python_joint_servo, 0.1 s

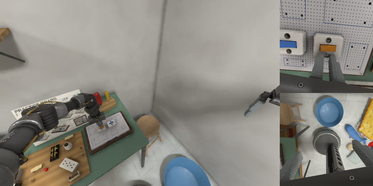R joints 167 60 -135 140 -84 40 -163, 310 -400 545, 0 0 -100, -64 -77 0, 110. L joints 62 28 -87 55 -67 -14 137, 569 320 74, 0 0 -100, -40 91 0, 12. Torso joints 932. Base. Head 1 43. Camera 133 1 833, 73 1 -69, 1 -100 0
right.servo_j([2.908, 1.056, -2.354, 2.440, -1.460, 0.702, -2.837])
right.gripper.move(0.110)
left.servo_j([1.079, 0.495, -1.519, 0.955, -1.164, -0.237, 2.387])
left.gripper.move(0.012)
torso.move(0.932)
base.move(0.000, 0.000, 0.000)
head.move(0.015, 0.755)

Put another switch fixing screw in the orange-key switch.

left.servo_j([1.078, 0.495, -1.518, 0.957, -1.165, -0.237, 2.388])
left.gripper.move(0.023)
